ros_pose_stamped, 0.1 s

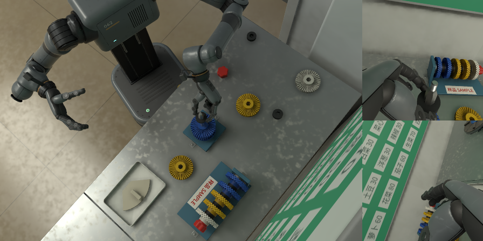R 380 -307 390, 64 77 6, 74 -59 -34, 96, tips 17 -13 122, 29 106 124, 6 107 125, -18 107 121. L 575 34 194, 27 -62 -74, -87 -48 9, 23, tips 19 -19 124, 26 -72 125, 6 -45 64, -14 -43 56. Base. Camera 978 -137 1534, -31 7 -95, 55 82 -12
right_pose: {position: {x: 0.3800, y: -0.3066, z: 0.3901}, orientation: {x: -0.662, y: -0.182, z: -0.596, w: 0.417}}
right_gripper: {position: 0.0960}
right_thumb: {thumb_x: 0.0168, thumb_y: -0.0127, thumb_z: 0.1219}
right_index: {index_x: 0.0291, index_y: 0.1059, index_z: 0.1235}
right_middle: {middle_x: 0.0056, middle_y: 0.1070, middle_z: 0.1246}
right_ring: {ring_x: -0.0180, ring_y: 0.1068, ring_z: 0.1211}
left_pose: {position: {x: 0.5748, y: 0.0336, z: 0.1944}, orientation: {x: 0.810, y: -0.460, z: 0.289, w: 0.220}}
left_gripper: {position: 0.0225}
left_thumb: {thumb_x: 0.0188, thumb_y: -0.0192, thumb_z: 0.1236}
left_index: {index_x: 0.0258, index_y: -0.0718, index_z: 0.1250}
left_middle: {middle_x: 0.0056, middle_y: -0.0446, middle_z: 0.0636}
left_ring: {ring_x: -0.0135, ring_y: -0.0426, ring_z: 0.0562}
base: {forward: 0.0000, left: 0.0000, turn_left: 0.000}

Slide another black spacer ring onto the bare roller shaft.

right_pose: {position: {x: 0.3798, y: -0.3063, z: 0.3903}, orientation: {x: -0.662, y: -0.182, z: -0.596, w: 0.417}}
left_pose: {position: {x: 0.5743, y: 0.0343, z: 0.1461}, orientation: {x: 0.809, y: -0.461, z: 0.289, w: 0.220}}
left_gripper: {position: 0.0076}
left_thumb: {thumb_x: 0.0188, thumb_y: -0.0276, thumb_z: 0.1226}
left_index: {index_x: 0.0248, index_y: -0.0618, index_z: 0.1230}
left_middle: {middle_x: 0.0056, middle_y: -0.0446, middle_z: 0.0635}
left_ring: {ring_x: -0.0134, ring_y: -0.0422, ring_z: 0.0568}
